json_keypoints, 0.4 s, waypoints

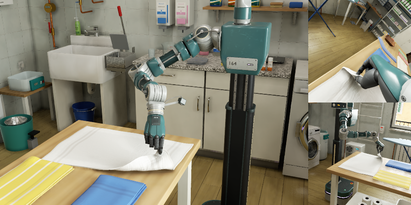R 565 -197 941, -2 -1 -100, 94 35 -2, 0, tips 15 37 123, 17 49 123, 6 45 63, -10 43 56, -22 42 51. Camera 1655 241 1566, -87 -36 -34, -38 92 -1
{"arm": {"points": [567.4, -196.1, 1060.7, 555.8, -200.4, 940.9, 574.5, -193.3, 940.5], "thumb": [14.8, 37.3, 123.4], "index": [17.5, 49.4, 123.1], "middle": [6.2, 44.7, 62.8], "ring": [-10.2, 43.2, 55.8], "little": [-22.1, 42.0, 50.5]}}

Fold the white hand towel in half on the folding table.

{"arm": {"points": [501.9, -200.1, 1074.9, 490.2, -201.6, 955.1, 510.2, -200.3, 954.8], "thumb": [20.1, 73.7, 104.3], "index": [23.5, 19.4, 104.1], "middle": [6.1, 44.5, 63.5], "ring": [-10.3, 43.5, 55.7], "little": [-21.7, 42.0, 50.5]}}
